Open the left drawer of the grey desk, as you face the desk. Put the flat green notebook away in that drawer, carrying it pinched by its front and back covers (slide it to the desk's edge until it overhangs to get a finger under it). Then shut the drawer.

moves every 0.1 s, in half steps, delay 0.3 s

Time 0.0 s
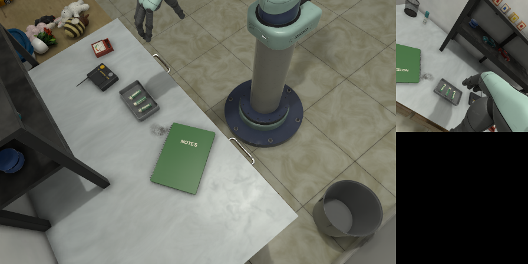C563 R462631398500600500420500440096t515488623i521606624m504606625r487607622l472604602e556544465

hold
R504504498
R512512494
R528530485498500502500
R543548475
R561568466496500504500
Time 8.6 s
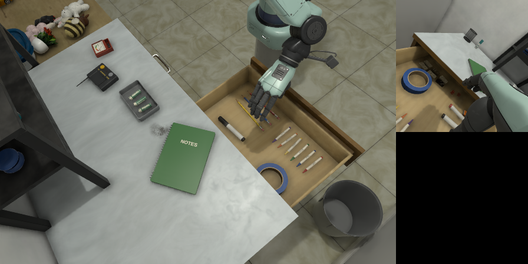C563 R533685359484597483439477425096t515488623i521606624m504606625r487606622l472604602e495575424

R394498427494486506500e451536536
R394500427494486506500
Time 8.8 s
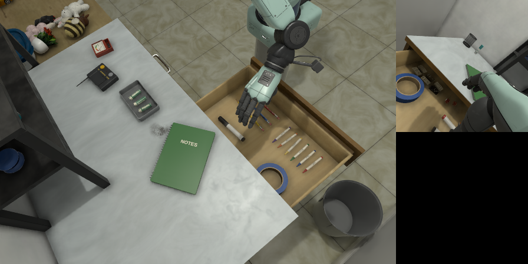C563 R523684353483596479443474422096t515488623i521606624m504606625r487606622l472604602e492575430

R394500427494486504500
R394500427492486504500
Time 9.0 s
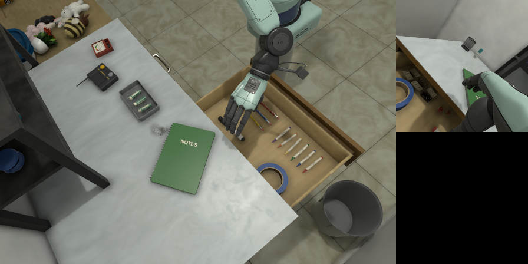C563 R515684349483596478446472421096t515488623i521606624m504606625r487606622l472604602e489576435

R394500425492488504500
R394502425492488506500
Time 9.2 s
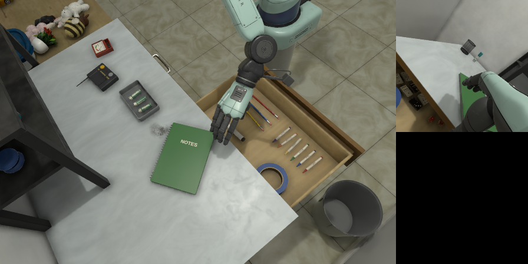C563 R503683341481595475452469418096t515488623i521606624m504606625r487606622l472604602e484579438

R394500425494488506500
R392500427494486506500e478542487
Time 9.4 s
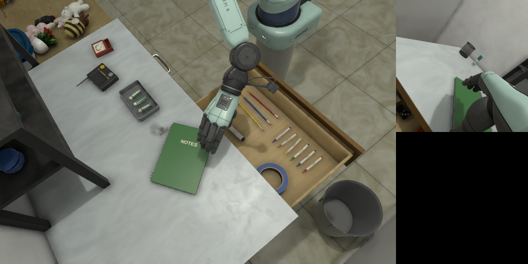C563 R493683334481594472456467417096t515488623i521606624m504606625r487606622l472604602e481582439

R396500427494486504500
R398502429494486504500e468562487
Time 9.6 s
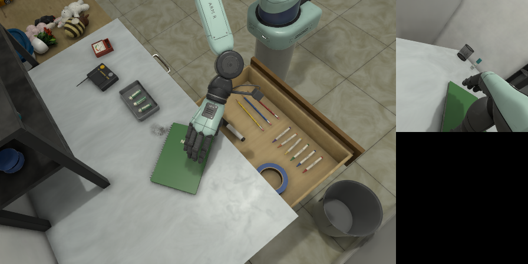C563 R483683328481593470460464416096t515488623i521606624m504606625r487606622l472604602e478586440

R406502433494488504500e464576491
R424502446494492504500e470566491
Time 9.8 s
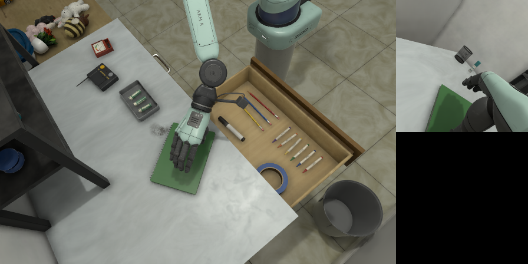C563 R476683323480593468463463415096t515488623i521606624m504606625r487606622l472604602e476589439

R449500462494494502500e482546493
R473500479e490526494
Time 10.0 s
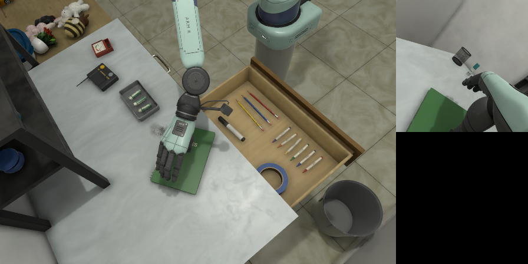C563 R464683315480592466469461413096t515488623i521606624m504606625r487606622l472604602e474593437

Re494514500
hold
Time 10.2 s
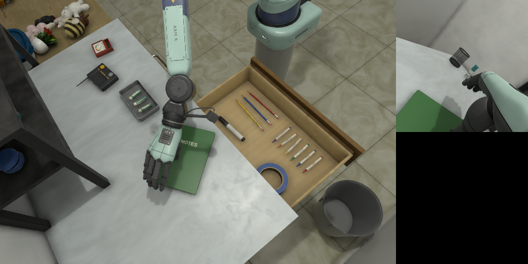C563 R455683310480591464472459413096t515488623i521606624m504606625r487606622l472604602e471600436

hold
Ri500501500
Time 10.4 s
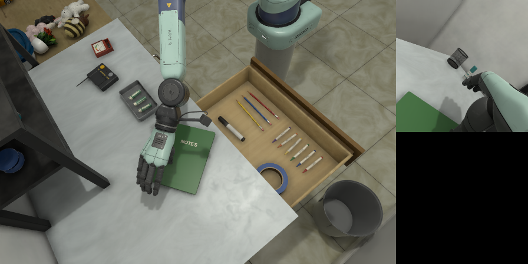C563 R452683307480590462474458413096t515488623i521606624m504606625r487606622l472604602e470602436

Rt517508502i501507497m500503500r500501500
Rt547539497i502520490m500514497r499508497l499502499
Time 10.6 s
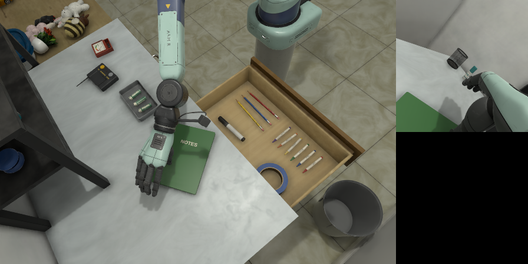C563 R452683307480590462474458413096t515488623i521606624m504606625r487606622l472604602e470603436

Rt558569480i504527483m500529491r498521491l496506496
Rt536587460i505528477m500538482r497525487l492512490
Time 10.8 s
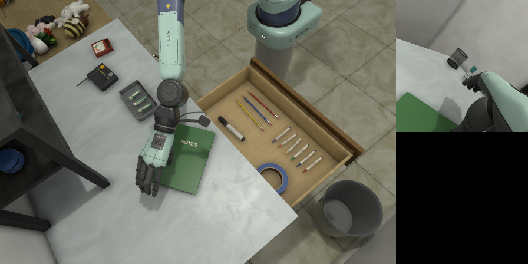C563 R452683307480590462474458413096t515488623i521606624m504606625r487606622l472604602e470603436

Rt495579455m500530481r496526482l491514488
Rt478550470i502509491m501514489l492513487
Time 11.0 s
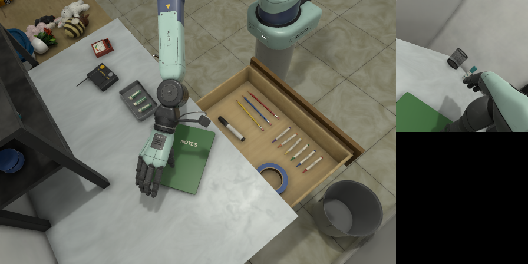C563 R452683307480590462473458413096t537499625i522614621m504611625r487609621l472605602e470603436

Rt485519489i500503497m501506494r499506495l496505494
Rt494504499i499493506m500499501r500499501l498502497
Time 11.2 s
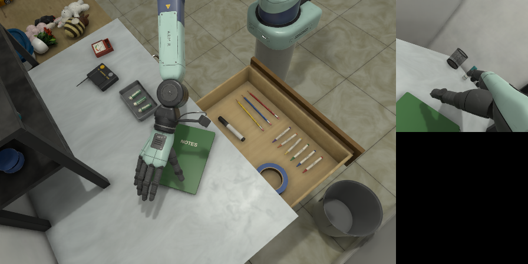C563 R452683307480590462473458413076t573538613i524629611m504630619r486622616l469608600e470603436

Rt501499501i498470515m500480512r501488508l500499500
Rt502498502i497451510m500453516r502467513l502484508
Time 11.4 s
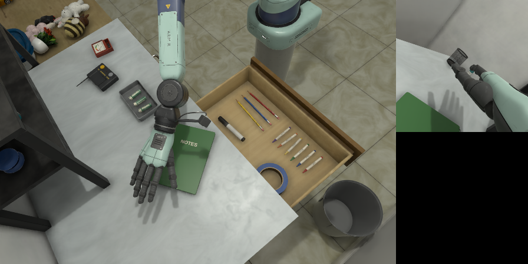C563 R452683307480590462473458413034t565597578i527642598m504651605r483640602l462619590e470603436

Rt501497502i498455500m500444504r503450506l505464508
Rt501497502i499470492m500458494r503454495l506456499
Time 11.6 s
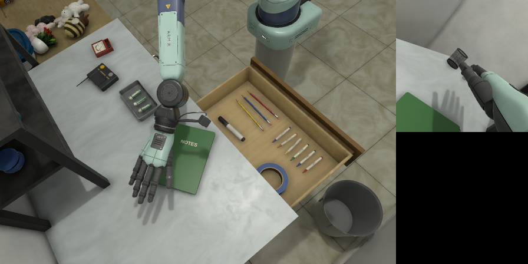C563 R452683307480590462473458413031t560601577i526641600m505652604r483641602l461619590e470603436

Rt502497501m500479493r501475493
Rt504497501m500492497
